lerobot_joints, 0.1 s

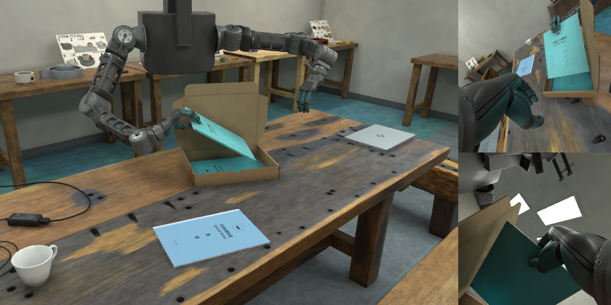R joints 24 31 -37 81 -26 71 72, 479 -51 218, -1 97 -25, -8 25 97, 0, tips 16 43 124, 21 56 126, 1 52 125, -13 51 121. L joints 68 78 -68 95 113 -64 -48, 517 394 252, -1 0 -100, -53 85 0, 34, tips 15 -22 125, 21 -71 126, 4 -71 125, -13 -72 121. Torso joints 338. Base. Camera 1940 -470 711, -87 33 -38, 35 94 3
{"right_j1.pos": 24.3, "right_j2.pos": 30.9, "right_j3.pos": -37.2, "right_j4.pos": 81.0, "right_j5.pos": -26.0, "right_j6.pos": 71.2, "right_j7.pos": 72.0, "right_grip.pos": 0, "right_thumb_x.pos": 16.1, "right_thumb_y.pos": 42.6, "right_thumb_z.pos": 123.5, "right_index_x.pos": 21.0, "right_index_y.pos": 55.8, "right_index_z.pos": 125.9, "right_middle_x.pos": 1.2, "right_middle_y.pos": 52.2, "right_middle_z.pos": 124.7, "right_ring_x.pos": -12.9, "right_ring_y.pos": 50.8, "right_ring_z.pos": 121.1, "left_j1.pos": 68.0, "left_j2.pos": 78.4, "left_j3.pos": -68.4, "left_j4.pos": 95.4, "left_j5.pos": 112.7, "left_j6.pos": -64.2, "left_j7.pos": -48.1, "left_grip.pos": 35, "left_thumb_x.pos": 15.3, "left_thumb_y.pos": -22.4, "left_thumb_z.pos": 124.8, "left_index_x.pos": 20.8, "left_index_y.pos": -71.3, "left_index_z.pos": 125.7, "left_middle_x.pos": 3.6, "left_middle_y.pos": -71.2, "left_middle_z.pos": 125.4, "left_ring_x.pos": -12.6, "left_ring_y.pos": -71.7, "left_ring_z.pos": 121.3, "t1.pos": 338.2, "forward.pos": 0.0, "left.pos": 0.0, "turn_left.pos": 0.0}

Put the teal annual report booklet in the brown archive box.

{"right_j1.pos": 24.6, "right_j2.pos": 29.9, "right_j3.pos": -37.4, "right_j4.pos": 77.9, "right_j5.pos": -26.9, "right_j6.pos": 75.5, "right_j7.pos": 67.9, "right_grip.pos": 0, "right_thumb_x.pos": 17.4, "right_thumb_y.pos": 80.6, "right_thumb_z.pos": 100.5, "right_index_x.pos": 18.7, "right_index_y.pos": 26.9, "right_index_z.pos": 109.9, "right_middle_x.pos": 4.5, "right_middle_y.pos": 39.3, "right_middle_z.pos": 117.5, "right_ring_x.pos": -11.6, "right_ring_y.pos": 47.0, "right_ring_z.pos": 119.0, "left_j1.pos": 68.0, "left_j2.pos": 78.4, "left_j3.pos": -68.4, "left_j4.pos": 95.4, "left_j5.pos": 112.7, "left_j6.pos": -64.2, "left_j7.pos": -48.1, "left_grip.pos": 35, "left_thumb_x.pos": 15.4, "left_thumb_y.pos": -22.9, "left_thumb_z.pos": 124.7, "left_index_x.pos": 20.8, "left_index_y.pos": -71.3, "left_index_z.pos": 125.6, "left_middle_x.pos": 3.6, "left_middle_y.pos": -71.4, "left_middle_z.pos": 125.4, "left_ring_x.pos": -12.6, "left_ring_y.pos": -71.2, "left_ring_z.pos": 121.3, "t1.pos": 338.2, "forward.pos": 0.0, "left.pos": 0.0, "turn_left.pos": 0.0}
